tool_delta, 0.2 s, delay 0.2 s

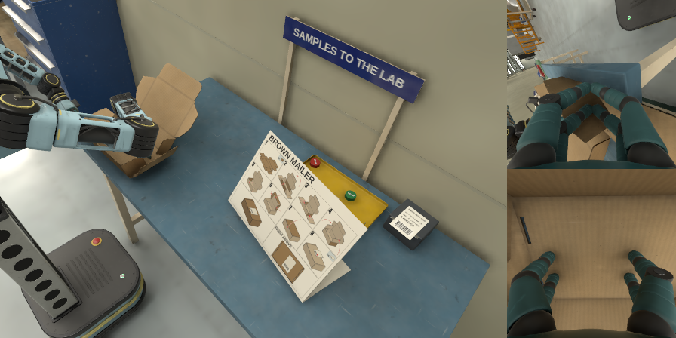R -399 941 940, 0 100 0, -73 0 68, 101, tips 18 -58 132, 19 59 132, -19 58 132, -19 -59 132. L -619 920 1013, 60 57 -56, -18 78 60, 0, tips 18 5 130, 19 -8 130, -19 -5 130, -19 8 130. Base. Camera 956, 4 73 68, 100 -6 0

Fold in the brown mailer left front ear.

R500498510501500500500t500499500i500499500m500500501r500500500 L446487524500500468500t500499499i500504499m500504498r500497498 B500500500
